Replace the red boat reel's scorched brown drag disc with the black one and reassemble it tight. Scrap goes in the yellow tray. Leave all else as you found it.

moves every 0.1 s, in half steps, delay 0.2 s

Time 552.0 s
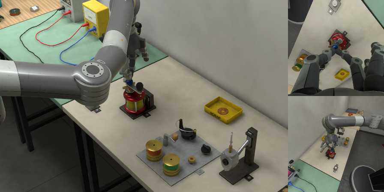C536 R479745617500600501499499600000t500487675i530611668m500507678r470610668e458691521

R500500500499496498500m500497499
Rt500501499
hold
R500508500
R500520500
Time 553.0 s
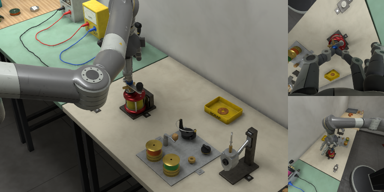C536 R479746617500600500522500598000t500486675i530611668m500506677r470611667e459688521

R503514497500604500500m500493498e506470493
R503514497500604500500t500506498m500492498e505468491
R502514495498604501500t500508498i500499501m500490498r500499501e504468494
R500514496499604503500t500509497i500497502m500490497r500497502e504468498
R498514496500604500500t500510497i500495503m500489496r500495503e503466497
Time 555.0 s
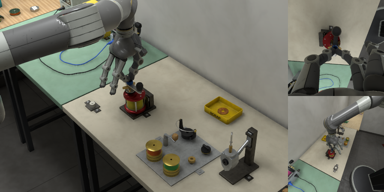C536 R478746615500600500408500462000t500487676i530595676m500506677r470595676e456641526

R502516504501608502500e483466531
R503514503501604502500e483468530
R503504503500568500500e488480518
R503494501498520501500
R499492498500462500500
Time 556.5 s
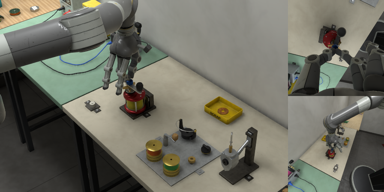C536 R479745615500600500459500409000t500488676i530592677m500506677r470592677e459651522

R503500501500396500500t500502498i500513493r500513494
R503500501500398500500i500510495r500510495e504544489
R503500501500398500500i500507496r500506496
R501502502500400500500r500504498e502546495
R500500504500400500500r500503498
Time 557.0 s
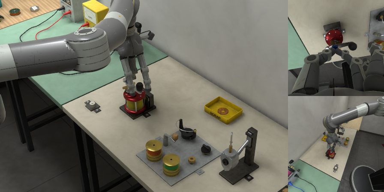C536 R480745615500600500555500416000t500487676i530607670m500507678r470607670e461663519

R502500504500398500500i500501499e499548498
R502500504500398500500
R499502503500400500500e497546503
R497500503500398500500
R497500503500398500500i500501500e495542504
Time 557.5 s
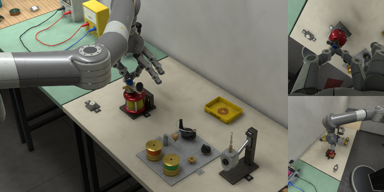C536 R480745616500600500600500499000t500486675i530610668m500506677r470610668e461676519

R499500503500398500500
R499502503500398500500e493542510
R498500501499396498500t500502499e491544510
R496502502499394498500
R496500502500394500500e490540513
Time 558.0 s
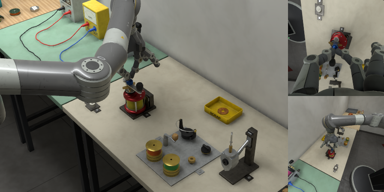C536 R480745617500600500555500583000t500486675i530611668m500506677r470610668e459688521

R496500500498410501500
R498502501499452498500
hold
hold
R500512500
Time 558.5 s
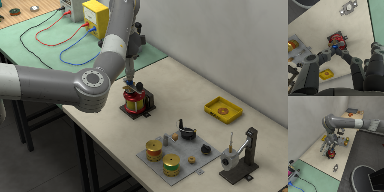C536 R479745617500600500485500599000t500486675i530611668m500506677r470610668e457695522

R500522500498508501500
R500516500500544500500e499502498
R501514497500584500500t500505499i500501499m500495499r500501499e504486489
R503514497501600502500t500510497i500499500m500489496r500499501e509472490
R505514496499604503500t500513495i500496503m500484493r500494504e509466490
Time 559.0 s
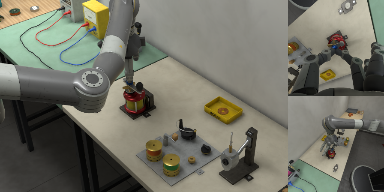C536 R479746617501600501518499598000t500485676i530611668m500506676r470610668e458693522

R503514497498604501500i500492505r500492505e507468490
R503514497498604501500i500492505r500492505e506470493
R502514495500604500500t500513495r500493504e506472493
R500514496500604500500t500514495i500495502m500483493r500494503e506468493
R500514496500604500500e505468496
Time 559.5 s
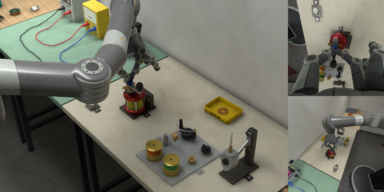C536 R480746616500600500592500539000t500486676i530603673m500506676r470601673e460682520

R498514496498602501500i500496502r500497501e503468497
R498514496499604503500i500495502r500497501e503462497
R498514496500604500500e502462495
R497514497500602500500e502464499
R497514497498604501500e500464504
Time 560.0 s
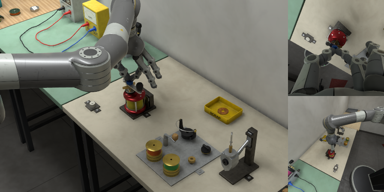C536 R480746615500600500583500445000t500486676i530595676m500506677r470595676e461671519

R497514499498604501500e499462507
R496514500500604500500e498462505
R496514502500604500500e497464508
R496516502501604502500e496462511
R496516502501604502500e495462513
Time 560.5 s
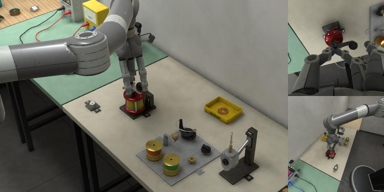C536 R479746615501600500510500400000t500486676i530594676m500506677r470595676e461659520

R497516503500606500500e493462514
R497516503498608501500e491460519
R500516504499608503500e490462522
R500516504500608500500e488462523
R500516504500610500500e487462525
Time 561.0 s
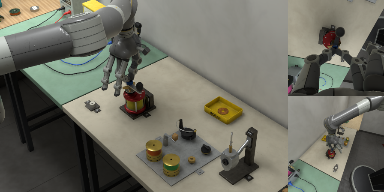C536 R478746615500600500421500439000t500487676i530594676m500506677r470595676e458646524

R502516504500610500500e486464524
R502516504500608500500e484464529
R503512503500598500500e484468529
R503502503501560502500
R503494501501510502500
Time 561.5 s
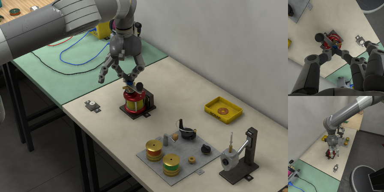C536 R478746616501600500406500535000t500487676i530594676m500506677r470595676e454634531

R501492497500452500500r500499500
R498494496500410500500e516532477
R498498496500396500500
R501502497500394500500e517544475
R501502497500392500500e517550475
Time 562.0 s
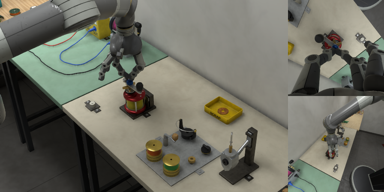C536 R478745616500600500400500506000t500488676i530594676m500505677r470594676e456639527

R501500497500392500500
R503500497500394500500e512546482
R503500497500394500500t500506497i500492503m500493497r500493503e512552482
R502502499500394500500t500502498i500499500m500498499r500500501
R503502501500394500500i500508497r500508497e507548490
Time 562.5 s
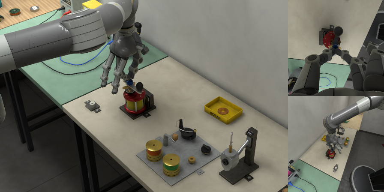C536 R479745615500600500453500412000t500488676i530593677m500506677r470593677e460652521

R503500501500396500500i500514494r500513494
R502500499502396499500i500513494r500512493e505548491
R502500499502398499500t500503499i500509495r500509495
R503502501500398500500i500506496m500498499r500506496e503546497
R502500504500398500500t500502499r500504498e500550500
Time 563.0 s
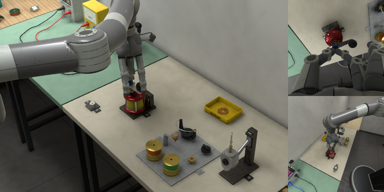C536 R480745615500600500541500409000t500486676i530605672m500506677r470604671e461665518

R502502504500400500500i500502498
R501502502500400500500i500502499e498544505
R499502503500398500500
R500500504500398500500e496540506
R500498504499398498500r500500499e494542507
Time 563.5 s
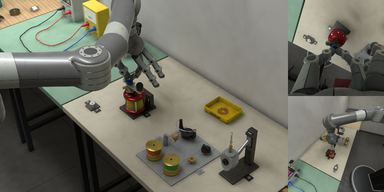C536 R480745616500600500600500493000t500486676i530611668m500506677r470610668e461677519

R497500503500398500500
R497500503500398500500e492540508
R499502503500398500500
R498502501500396500500r500501500e491540509
R498500501499394498500e489542509
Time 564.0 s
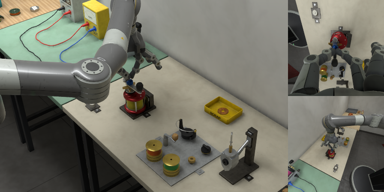C536 R480745617500600500560500580000t500486676i530611668m500506677r470610668e459688521

R496500500499394498500e488542512
R496500502500418500500
R498500501500462500500
hold
hold
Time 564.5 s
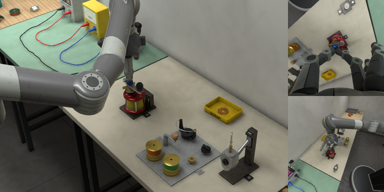C536 R479745617500600501487499599000t500486676i530611668m500506677r470611668e456697523

hold
R500514500t500503499
R500524500500508500500e501500497
R500516500500544500500e509472491
R504514498498582501500t500507497m500492497e511462491
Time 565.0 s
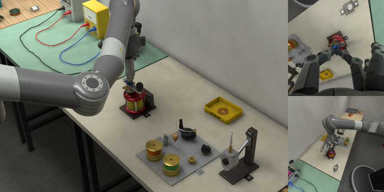C536 R479747617500600501488499599000t500486676i530610668m500506676r470611668e456697523

R505514498498600501500t500512495i500496502m500485494r500496503e509466491
R505514496500604500500t500513495i500493504m500484494r500492505e509470490
R503514497500604500500i500492505r500492505e507472490
R502514495500604500500i500492505r500494504e506472495
R502514495498604501500i500493504r500495503e506466493
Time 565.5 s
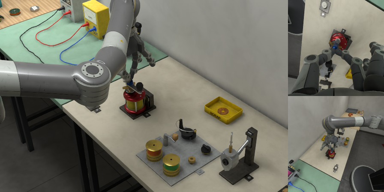C536 R480747617500600500570499571000t500486676i530605671m500506676r470604672e459686520

R500514496498604501500e505466496
R500514496500602500500e504468494
R498514496500602500500e503464492
R498514496500604500500i500498501m500483493r500499500e503464497
R497514497498604501500e501464497
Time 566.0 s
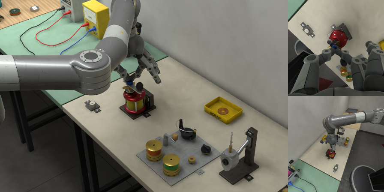C536 R480747616501600501596500471000t500486676i530598675m500505676r470599675e461675519

R497514497499604503500r500498500e503466501
R496514500499602503500r500497501e499464503
R496514500500602500500e499460507
R496514500500604500500e498462505
R496514502498604501500e497466512
